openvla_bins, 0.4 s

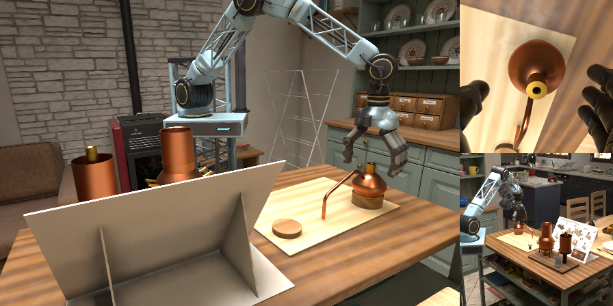R 435 29 873, 3 96 29, 67 19 -71, 120, tips 0 -73 176, 30 70 178, 0 71 178, -30 70 178. Camera 436, -3 -96 -28

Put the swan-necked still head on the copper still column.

132 129 130 128 128 128 201 128 128 128 128 128 128 128 128 128 128 128 128
